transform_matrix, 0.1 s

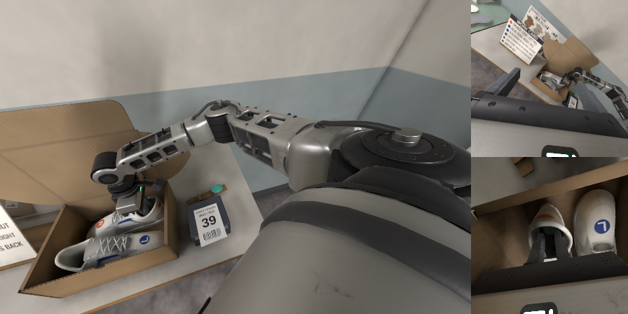R 485 -60 76, 6 -4 -100, -85 52 -7, 20. L 252 303 488, 82 -31 -48, -17 -94 31, 110. Base. Head -48 44. Camera 95 -62 552, 48 -54 -69, -75 -67 0
right matrix: -0.522 -0.851 0.056 0.485 -0.853 0.520 -0.040 -0.060 0.005 -0.068 -0.998 0.076; gripper: 0.020
left matrix: 0.545 -0.172 0.820 0.252 0.172 -0.935 -0.310 0.303 0.820 0.310 -0.481 0.488; gripper: 0.110
base: 0.000 0.000 0.000
head: -0.842 0.760

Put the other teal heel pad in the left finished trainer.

right matrix: -0.522 -0.851 0.057 0.484 -0.853 0.521 -0.040 -0.059 0.004 -0.069 -0.998 0.087
head: -0.840 0.760
